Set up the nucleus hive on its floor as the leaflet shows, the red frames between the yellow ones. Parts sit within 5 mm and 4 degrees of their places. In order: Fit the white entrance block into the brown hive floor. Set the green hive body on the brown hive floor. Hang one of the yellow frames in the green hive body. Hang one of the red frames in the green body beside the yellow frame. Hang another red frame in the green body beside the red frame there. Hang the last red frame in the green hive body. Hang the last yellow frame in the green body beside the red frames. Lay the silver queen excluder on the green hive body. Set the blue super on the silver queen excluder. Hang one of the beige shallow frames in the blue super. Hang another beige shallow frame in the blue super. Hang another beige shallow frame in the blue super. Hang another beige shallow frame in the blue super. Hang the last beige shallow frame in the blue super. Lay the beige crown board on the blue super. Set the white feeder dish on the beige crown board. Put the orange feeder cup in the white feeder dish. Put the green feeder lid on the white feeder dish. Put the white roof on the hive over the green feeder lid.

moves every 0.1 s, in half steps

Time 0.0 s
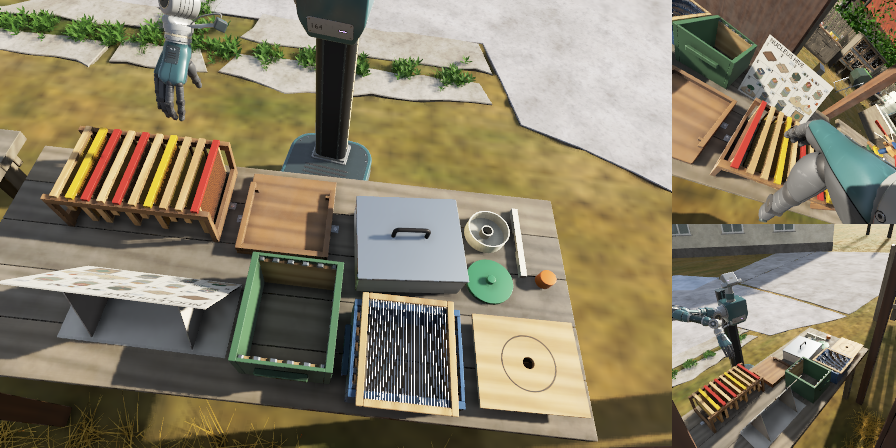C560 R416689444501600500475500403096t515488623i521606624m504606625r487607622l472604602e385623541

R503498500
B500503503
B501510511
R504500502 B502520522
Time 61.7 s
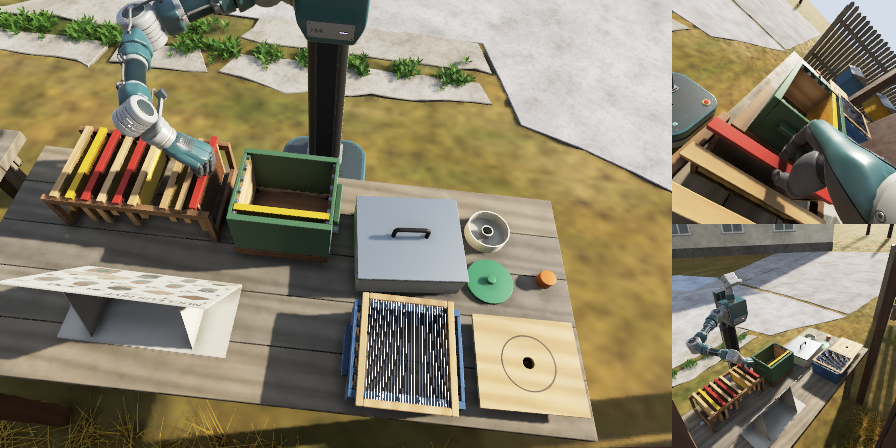C560 R424719412501600500600499491005t515531624i516559626m507544564r491541557l479541552e383672490

R503432500
R503418503
R503404503
R504394502500502500500e501466489
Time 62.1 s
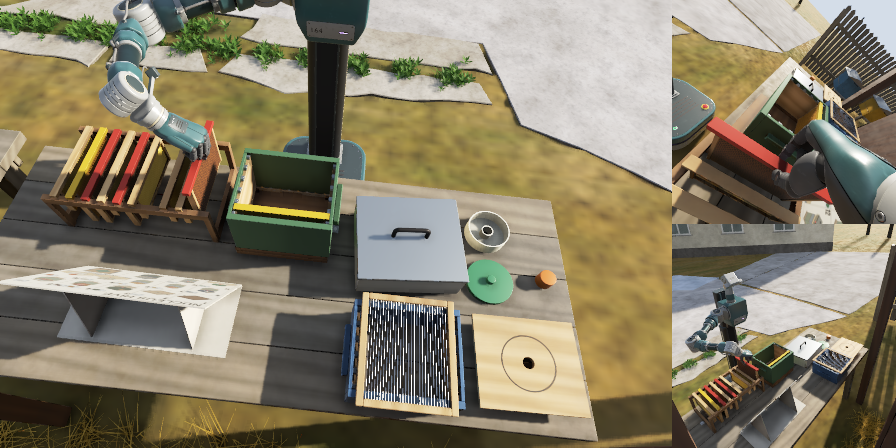C560 R424700412501600499600499491006t515531624i516559626m507545563r490542556l478541551e383667489

R507386499500504500500e505460481
R513386497500508500500e508464478
R519392495500512500500e509466477
R525402492500516500500e509468479
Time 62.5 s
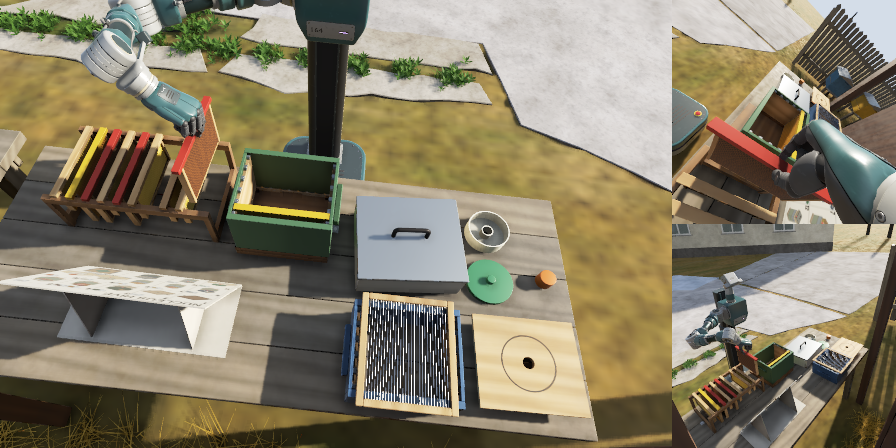C560 R425681411501600499599499486006t515531624i516559626m507545563r490542556l478541551e384660486

R531412490500522500500
R535424486500528500500
R541438484500532500500
R546452483500536500500
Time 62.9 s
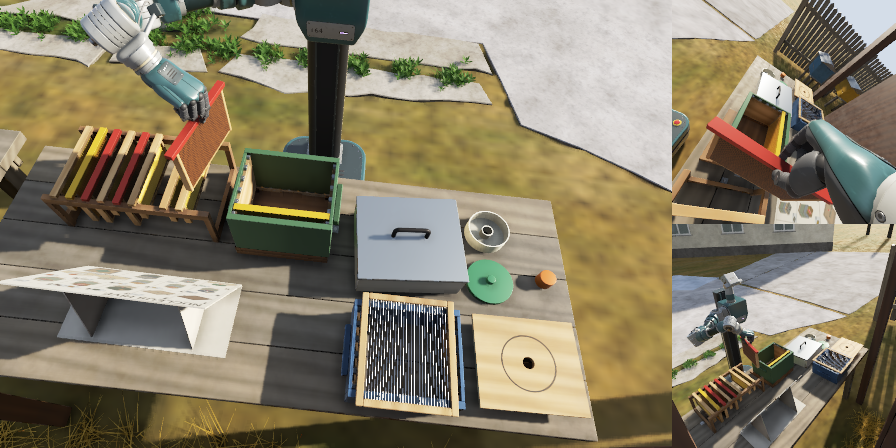C560 R433664408501600500594499465006t515531624i516559626m507545563r490542556l478541551e386654482

R548464483500538500500
R550478482500540500500
R550486482500540500500
R548494483500540500500
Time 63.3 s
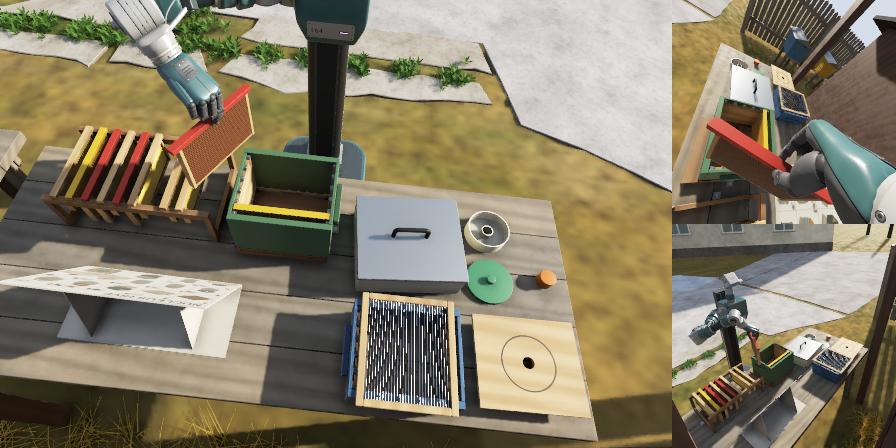C560 R443660404501600500580500440006t515531624i516559626m507545563r490542556l478541551e388651479

R548498483500540500500e506486492
R547500481500542500500
R547502481498542501500
R550506482497540500500
